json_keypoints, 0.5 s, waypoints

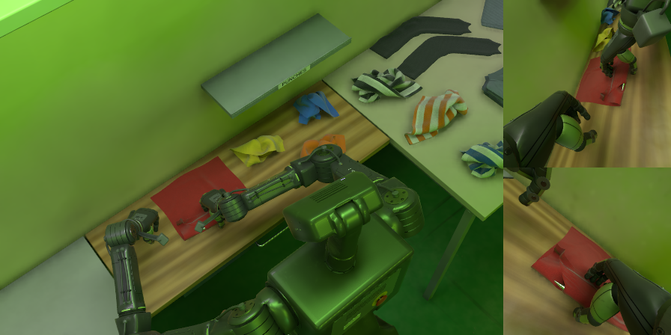R 500 41 817, 3 0 -100, 100 -5 3, 60, tips 15 10 124, 21 84 126, 4 85 125, -12 85 122, -27 83 111. L 527 228 889, 0 -1 -100, -64 77 0, 11, tips 15 -28 124, 15 -66 125, 7 -44 74, -10 -41 66, -21 -39 60. Base. Camera -325 439 2433, 46 -31 -83, -62 -79 -5
{"right": {"points": [496.6, 41.1, 936.6, 460.4, 42.6, 815.5, 540.0, 38.8, 817.9], "thumb": [15.1, 9.7, 124.3], "index": [20.8, 84.2, 125.6], "middle": [4.2, 84.8, 125.2], "ring": [-12.2, 85.1, 121.9], "little": [-26.9, 83.4, 110.8]}, "left": {"points": [527.2, 229.0, 1009.2, 517.4, 240.4, 889.1, 537.4, 216.3, 889.3], "thumb": [14.8, -28.3, 124.4], "index": [15.2, -65.5, 125.1], "middle": [6.7, -43.6, 73.7], "ring": [-10.0, -40.7, 65.6], "little": [-21.1, -39.0, 59.6]}, "base": [0.0, 0.0, 0.000]}

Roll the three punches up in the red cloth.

{"right": {"points": [496.8, 41.1, 936.8, 476.9, 41.8, 816.1, 524.4, 39.6, 817.6], "thumb": [15.1, 23.0, 124.4], "index": [20.9, 69.6, 125.8], "middle": [4.1, 69.9, 125.3], "ring": [-12.3, 70.2, 122.0], "little": [-27.3, 77.9, 108.9]}, "left": {"points": [527.3, 229.0, 1009.1, 517.5, 240.3, 889.1, 537.4, 216.3, 889.2], "thumb": [14.8, -27.6, 123.9], "index": [15.0, -65.9, 124.9], "middle": [6.6, -43.8, 73.6], "little": [-20.8, -39.6, 59.5]}}
